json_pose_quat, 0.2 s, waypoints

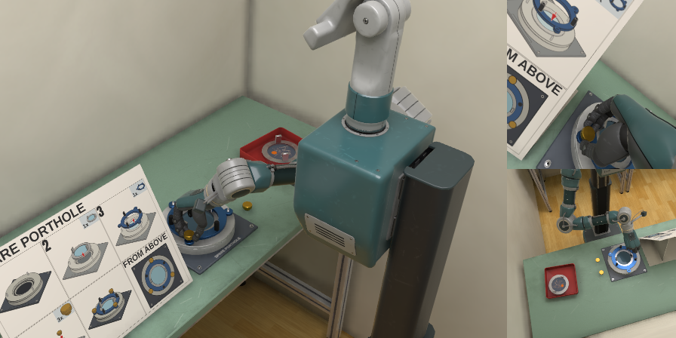R 438 41 65, 1 8 -100, 100 8 1, 18, tips 16 29 124, 24 63 126, 6 61 126, -10 43 56, -22 42 51. Base. Camera -366 870 1112, 48 -64 -60, -78 -62 3
{"arm": {"position": [0.438, 0.041, 0.065], "rotation": [0.026, -0.676, -0.736, -0.033], "gripper": 0.018, "thumb": [0.016, 0.029, 0.124], "index": [0.024, 0.063, 0.126], "middle": [0.006, 0.061, 0.126], "ring": [-0.010, 0.043, 0.056], "little": [-0.022, 0.042, 0.051]}, "base": [0.000, 0.000, 0.000]}

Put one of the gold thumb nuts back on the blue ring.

{"arm": {"position": [0.437, 0.043, 0.069], "rotation": [0.026, -0.675, -0.736, -0.034], "gripper": 0.003, "thumb": [0.018, 0.038, 0.122], "index": [0.022, 0.055, 0.124], "middle": [0.006, 0.056, 0.124], "little": [-0.021, 0.041, 0.052]}}
